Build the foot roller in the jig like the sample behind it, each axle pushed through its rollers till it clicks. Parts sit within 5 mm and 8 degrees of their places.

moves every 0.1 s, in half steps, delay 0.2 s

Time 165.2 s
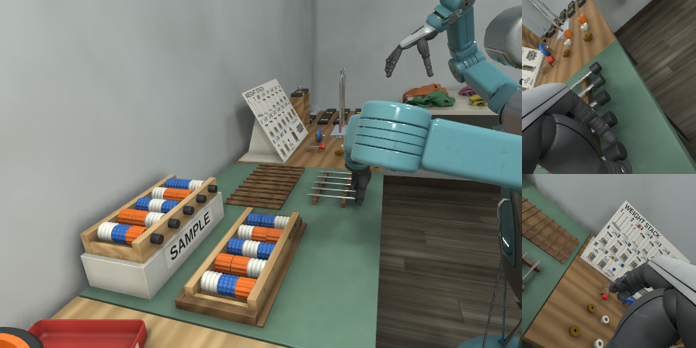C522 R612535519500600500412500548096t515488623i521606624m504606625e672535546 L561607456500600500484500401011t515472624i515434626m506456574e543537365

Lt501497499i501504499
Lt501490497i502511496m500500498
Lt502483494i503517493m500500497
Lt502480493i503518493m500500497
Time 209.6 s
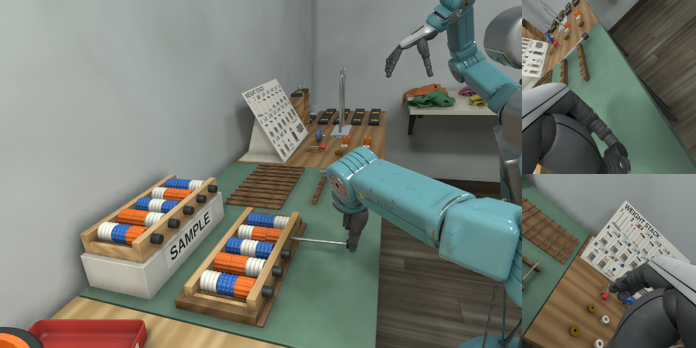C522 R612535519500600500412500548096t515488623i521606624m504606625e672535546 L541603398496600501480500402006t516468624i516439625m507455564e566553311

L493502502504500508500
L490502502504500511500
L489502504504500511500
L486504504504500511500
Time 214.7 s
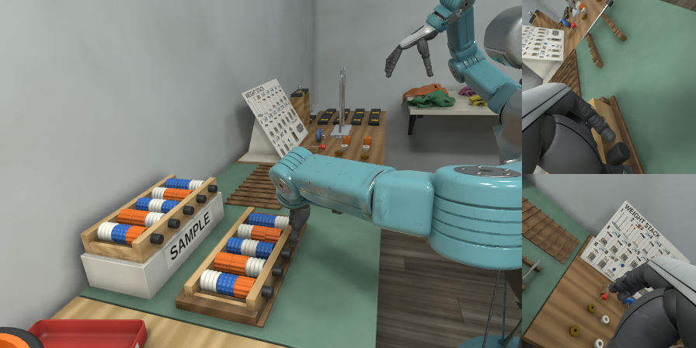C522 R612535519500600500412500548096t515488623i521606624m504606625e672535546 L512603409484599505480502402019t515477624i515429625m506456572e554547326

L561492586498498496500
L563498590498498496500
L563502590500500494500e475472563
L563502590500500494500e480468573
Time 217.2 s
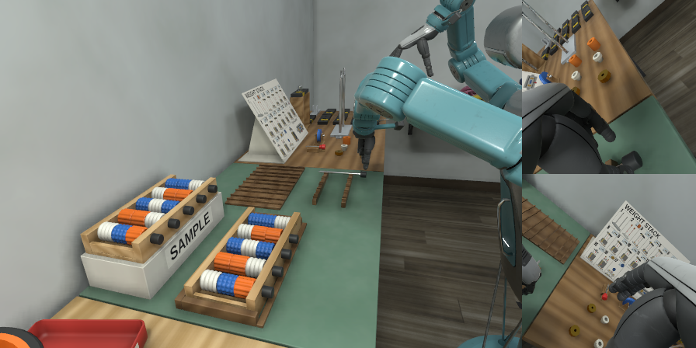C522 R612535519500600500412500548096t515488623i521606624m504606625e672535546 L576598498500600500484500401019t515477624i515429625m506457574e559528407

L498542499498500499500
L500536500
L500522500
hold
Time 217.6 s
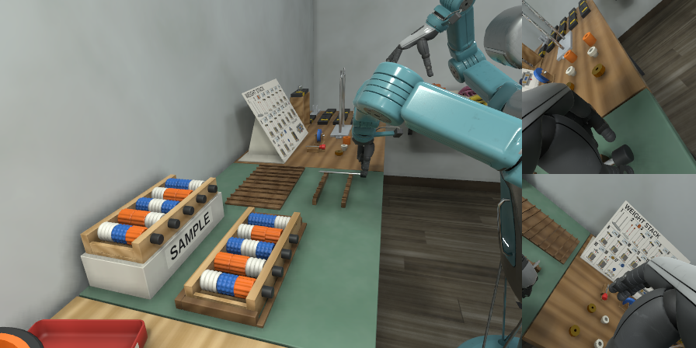C522 R612535519500600500412500548096t515488623i521606624m504606625e672535546 L575603498500600500484500401019t515477624i515429625m506457574e558531408

hold
Lt500497500i500502500
Lt500495500i500504500
Li500504500
Lt500496500i500504500
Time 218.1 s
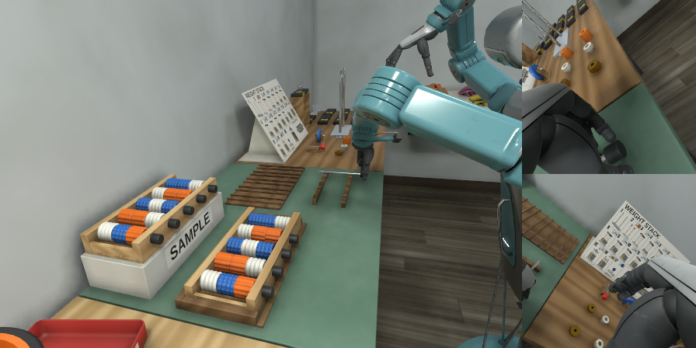C522 R612535519500600500412500548096t515488623i521606624m504606625e672535546 L575607498500600500484500401018t515476624i515430625m506457574e558532409

Lt500496500i500504500
Lt500496500i500504500
Lt500496500i500505500
Lt500496500i500505500
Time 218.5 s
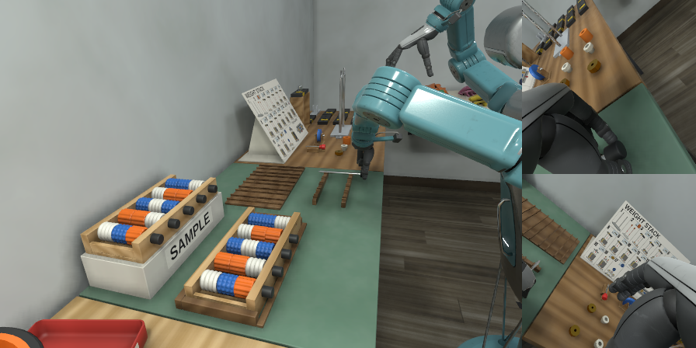C522 R612535519500600500412500548096t515488623i521606624m504606625e672535546 L575607498500600500484500401011t515471624i515434625m506457574e558532409

Lt500501500i500501500
Lt501493498i501508497m500500499
Lt501486496i502515495m500500497
Lt502481493i503519493
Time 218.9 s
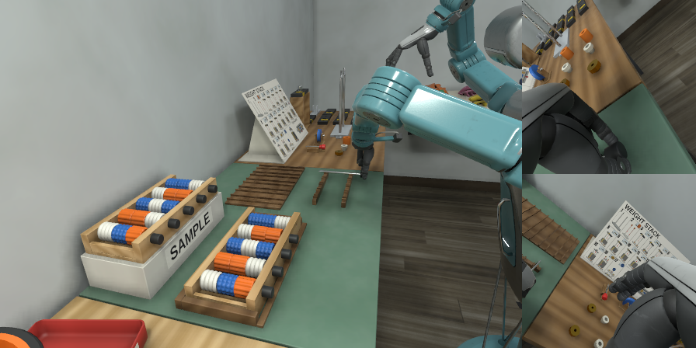C522 R612535519500600500412500548096t515488623i521606624m504606625e672535546 L575607498500600500484500401008t515469624i515437626m506457574e558532409

L498496499m500500497
L500478497t502481493i503519493m500500497
L498458493t502482494m500500497e501474483
L493456465m500500497e496464465
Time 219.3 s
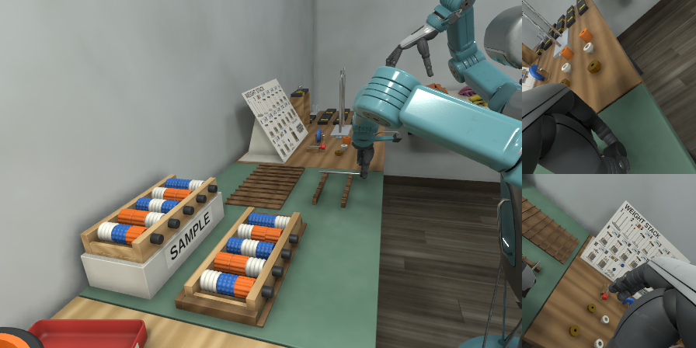C522 R612535519500600500412500548096t515488623i521606624m504606625e672535546 L575607498500600500484500401005t515467624i515438625m506456571e558532409

L487466434502502501500m500500497e485458437
L484484410e476466420
L482498398499502502500m500500497e468484408
L481500395e471492404
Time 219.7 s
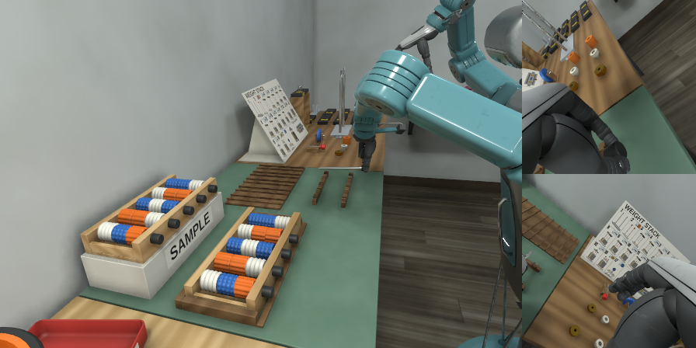C522 R612535519500600500412500548096t515488623i521606624m504606625e672535546 L574598488499600501483500401005t515467624i515438625m506456567e556525401

L480502394499502502500m500500497
L479502395
L480502394500502503500e491500390
L480502394m500499499e496508387
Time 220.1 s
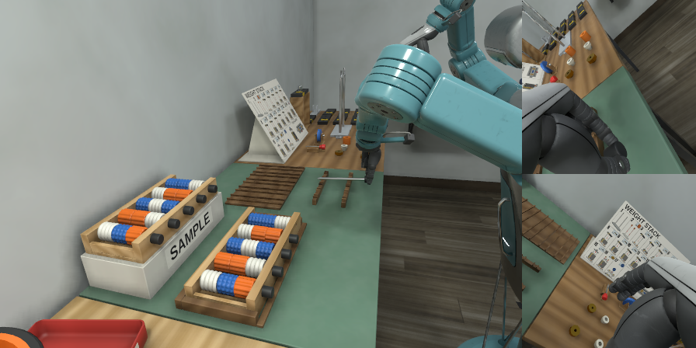C522 R612535519500600500412500548096t515488623i521606624m504606625e672535546 L569598466498600501482501402005t515467624i515438625m506456564e551522380

L481502395499502502500e495536383
L479504395499502502500e501548375
L477506394499502502500e511564373
L474508394
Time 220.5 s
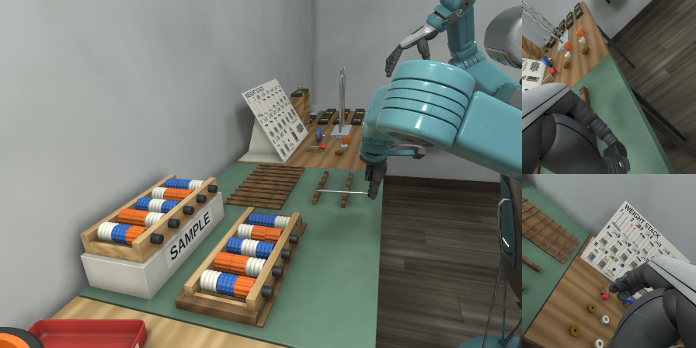C522 R612535519500600500412500548096t515488623i521606624m504606625e672535546 L565598443497600502481501402005t515467624i515438625m506455563e549525355

L470512396
L470516406
L470518417
L475516437
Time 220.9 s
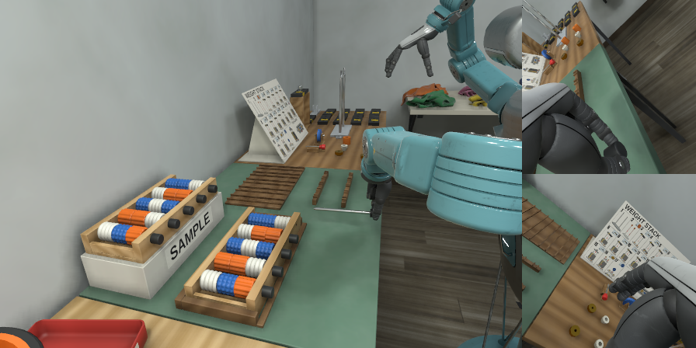C522 R612535519500600500412500548096t515488623i521606624m504606625e672535546 L560600421496600502480501402005t515467624i515438625m506455563e554539329

L479510456
L490506478
L496502492
hold
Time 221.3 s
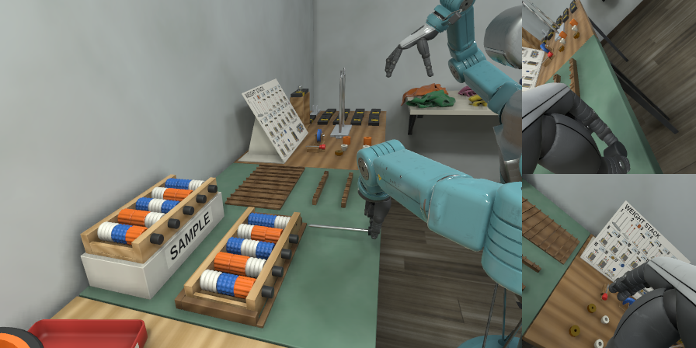C522 R612535519500600500412500548096t515488623i521606624m504606625e672535546 L555603409496600502480501402005t515467624i515438625m506455563e563549315

hold
L486500507
L474500512
L471500512
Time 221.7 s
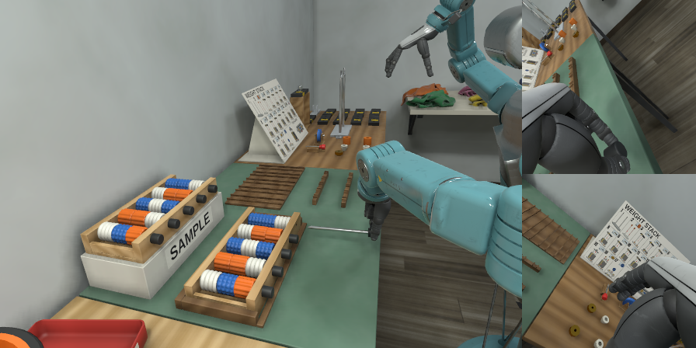C522 R612535519500600500412500548096t515488623i521606624m504606625e672535546 L555603408496600501480500402005t515467624i515438625m506455563e563550315

L475498511
L475498511
L477500509
L486502504
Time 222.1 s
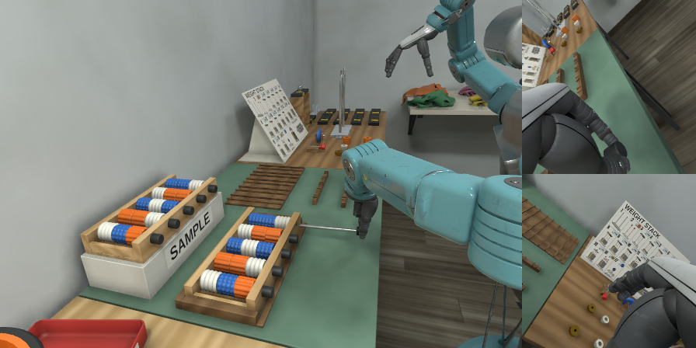C522 R612535519500600500412500548096t515488623i521606624m504606625e672535546 L549603411496600501480500402005t515467624i515438625m506455563e560548318

L496500502502500501500
hold
hold
L497502500502500504500
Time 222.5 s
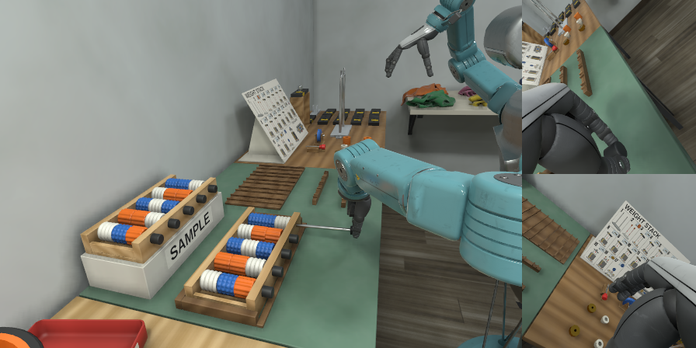C522 R612535519500600500412500548096t515488623i521606624m504606625e672535546 L546603412496600502480501402005t515467624i515438625m506455563e559547319

L493502502502500510500
L490502502502500510500
L489502504502500510500
L486504504505500510500
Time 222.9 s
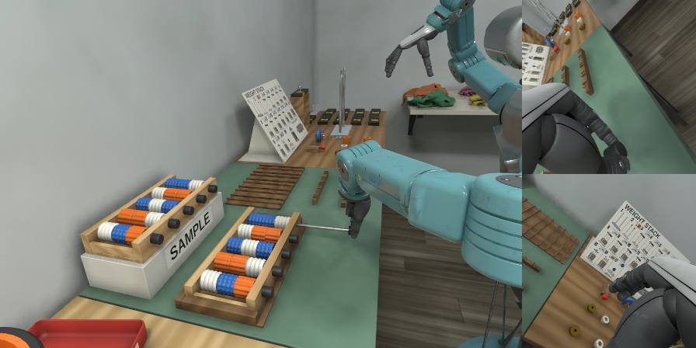C522 R612535519500600500412500548096t515488623i521606624m504606625e672535546 L545604412492600503480501402005t515467624i515438625m506455563e559548319

L483504504505500510500
L474502509502500507500
L464500514500500506500
L456500518
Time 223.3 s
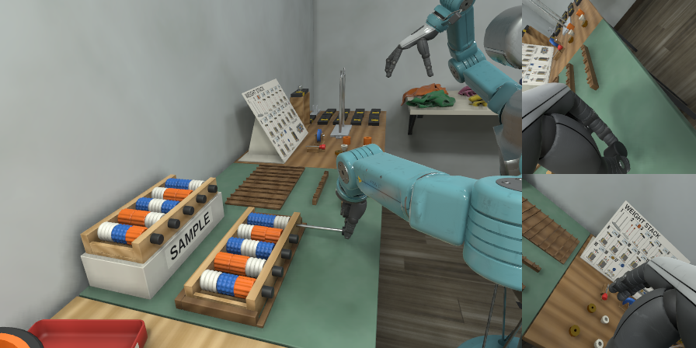C522 R612535518500600500412500548096t515488623i521606624m504606625e672535546 L541604413485599505480502402005t515467624i515438625m506455563e559548319

L452500517
L450500518
L450498518
L450498518502500501500e481492531
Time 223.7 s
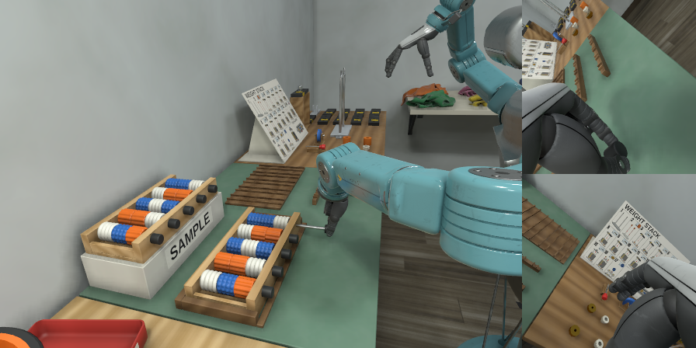C522 R612535519500600500412500548096t515488623i521606624m504606625e672535546 L532604417484599505480502402005t515467624i515438625m506455563e556547324

L452500517e484494528
L460500513e485496527
L470500511
L475500511
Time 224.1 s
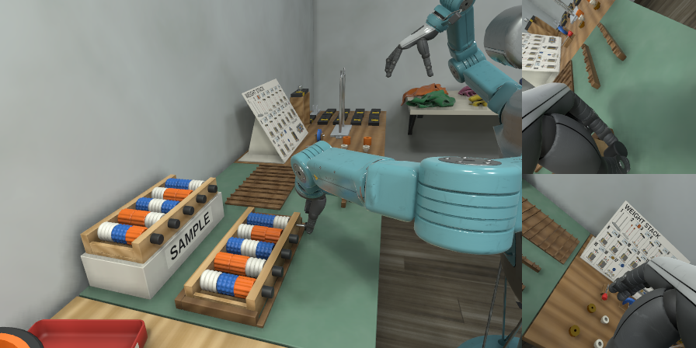C522 R612534519500600500412500548096t515488623i521606624m504606625e672534546 L521604421484599506479503402005t515467624i515438625m506455563e551546330

L477498509
L485498506
hold
hold
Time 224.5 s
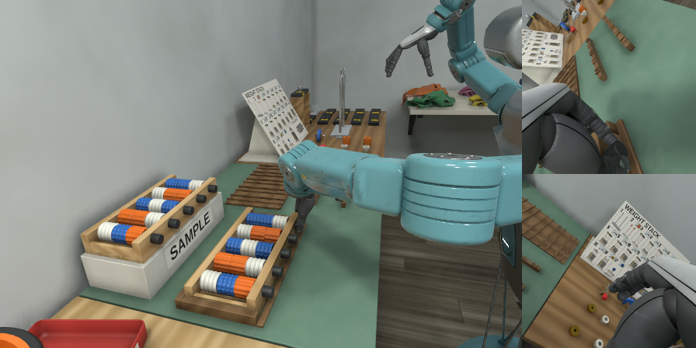C522 R612534519500600500412500548096t515488623i521606624m504606625e672535546 L516604423484599506479502402005t516467624i515438625m506455563e549546335

hold
L489498504t500478492i504523491
L482498506t502465483i507535481m500500501
L476498506t503459478i509539477
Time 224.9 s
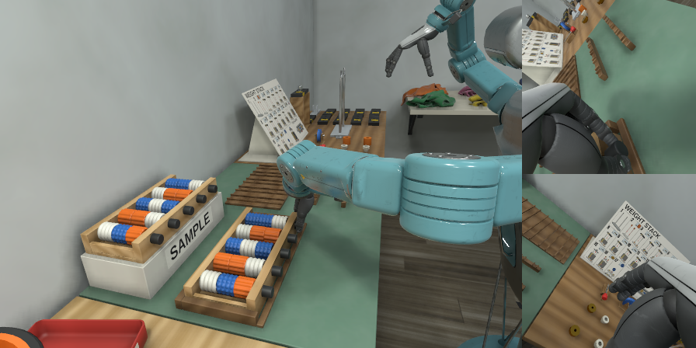C522 R612535518500600500412500548096t515488623i521606624m504606625e672535546 L516604423484599506479502402005t517467624i515439625m506455563e549546335

L469498508t503458477i509539476m500499500
L465498510t503458477m500500499
L463498510
L463500510
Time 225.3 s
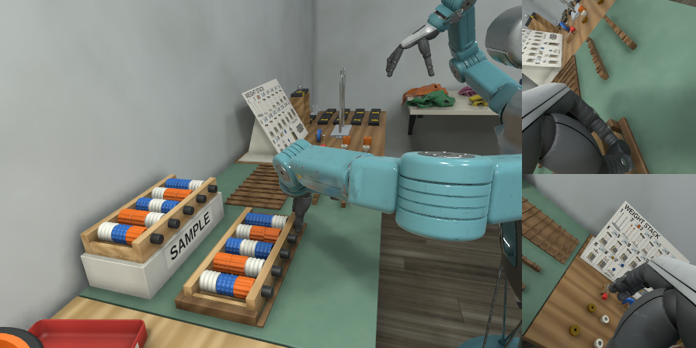C522 R613534518500600500412500548096t515488623i521606624m504606625e672535546 L515604423486599505478502402005t519468624i517441625m506455563e548546337

L465500507
L477500502
L493500496
L504500493
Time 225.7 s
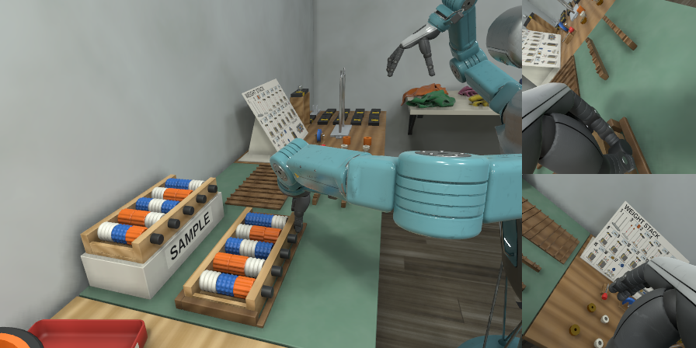C522 R613534518500600500412500548096t515488623i521606624m504606625e672535546 L515604424486599505477501403005t521469624i518441624m506455562e547547338

L511500493
L510500495
L507498495e504492495
hold
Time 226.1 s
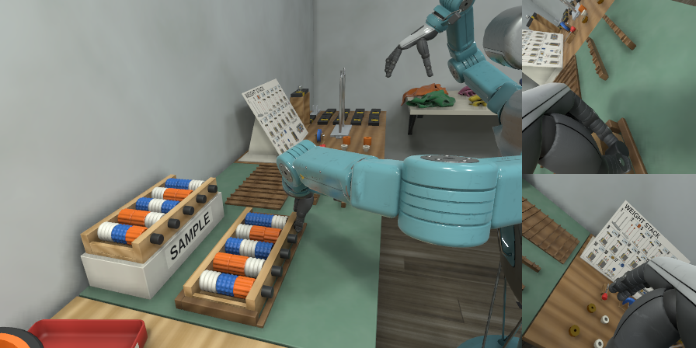C522 R612535519500600500412500548096t515488623i521606624m504606625e672535546 L516604423483598506479502402005t517467624i516440625m506455562e549547335

hold
hold
L501500498t504467485i506532484
Lt501488496i502512496
Lt500501500i500499500
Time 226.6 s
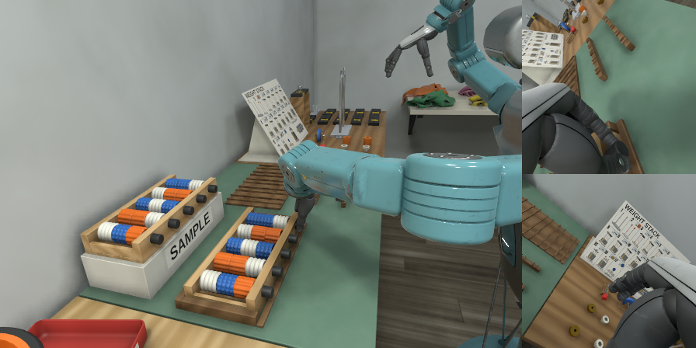C522 R612535519500600500412500548096t515488623i521606624m504606625e672535546 L517604423484598506479503402005t516467624i516440625m506455562e549546334

Lt500501500
Lt500502500i500499500
L501500498t500502500i500499500
Lt500507500i500495500m500500502
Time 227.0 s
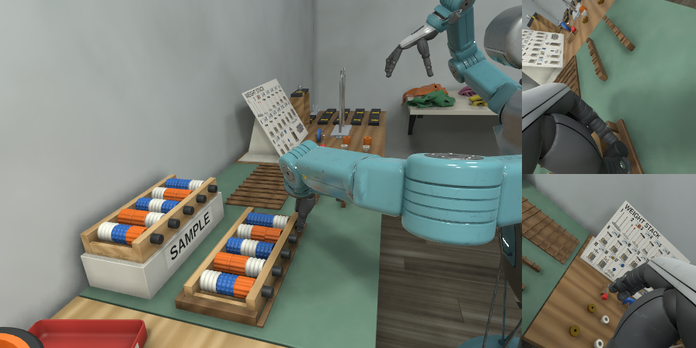C522 R612535519500600500412500548096t515488623i521606624m504606625e672535546 L517604422483598506480503402008t516469624i515437625m506455562e549546334

Lt500508500i500492499
Li500493500m500501507
Lt500502500i500498500m500500506
L500496500m500500506
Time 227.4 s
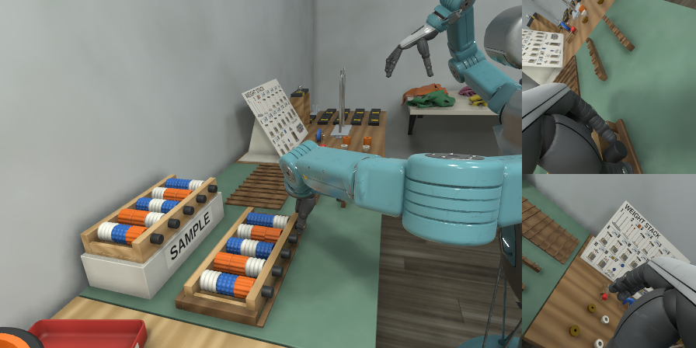C522 R612535519500600500412500548096t515488623i521606624m504606625e672535546 L517604422483598506480502402018t516476624i515430625m506455564e549546334

L504476498m500500505
L511454496m500500502
L534438487t499500500m500500502
L558432478m500500502
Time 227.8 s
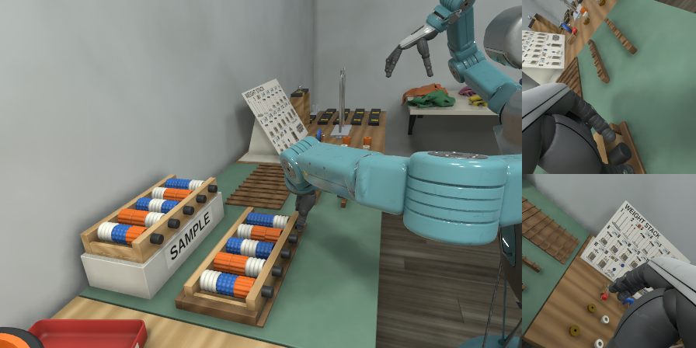C522 R612535519500600500412500548096t515488623i521606624m504606625e672535546 L517601422483598506480503402019t516477624i515430625m506456572e550545334

L573432473e535480456
L579436472
L576442472
L569448474
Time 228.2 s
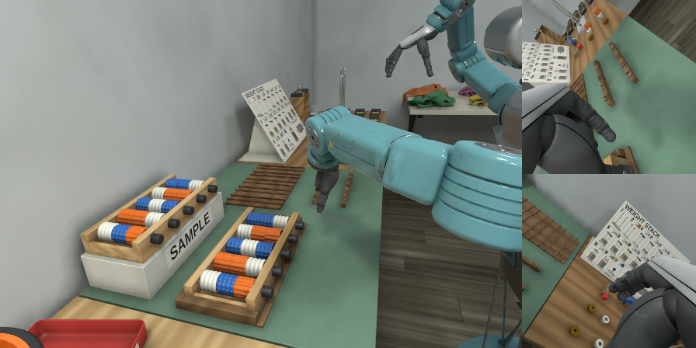C522 R612535519500600500412500548096t515488623i521606624m504606625e672535546 L530587417483598506480503402019t515477624i515430625m507456574e555542326

L551462480
L533476489
L515488494
hold
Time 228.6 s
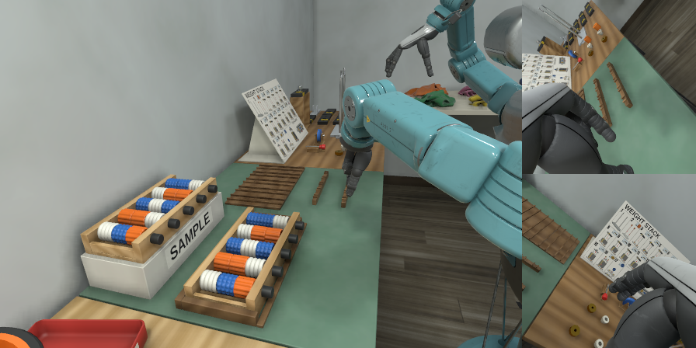C522 R612535519500600500412500548096t515488623i521606624m504606625e672535546 L543577412483598506480503402019t515477624i515430625m507456574e561541319

hold
hold
hold
hold
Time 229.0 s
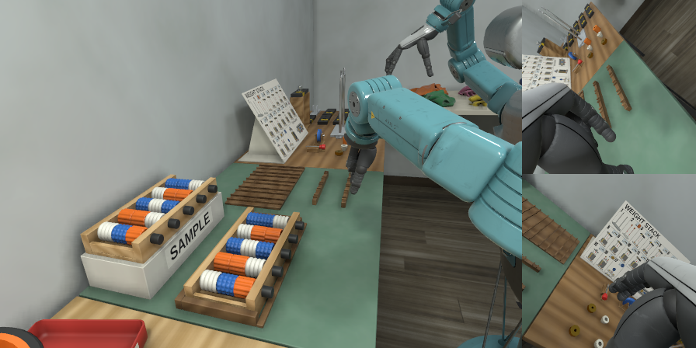C522 R612535519500600500412500548096t515488623i521606624m504606625e672535546 L544576412483598506480503402019t515477624i515430625m507456574e562541318

hold
hold
hold
hold
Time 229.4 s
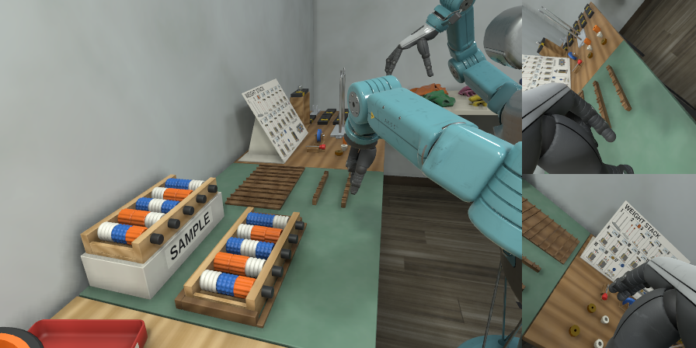C522 R612535519500600500412500548096t515488623i521606624m504606625e672535546 L544576412483598506480502402019t515477624i515430625m507456574e562541318

hold
hold
hold
hold
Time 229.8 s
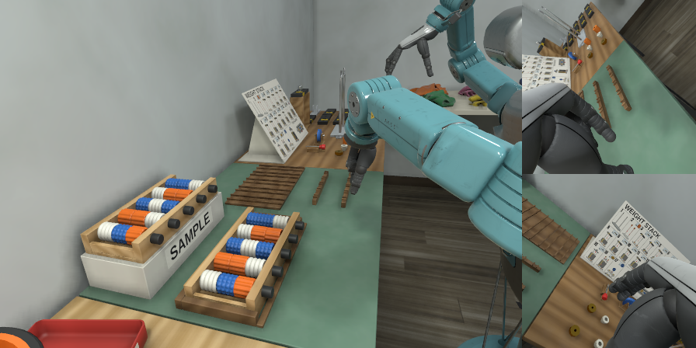C522 R612535519500600500412500548096t515488623i521606624m504606625e672535546 L544576412483598506480502402019t515477624i515430625m507456574e562541318

done
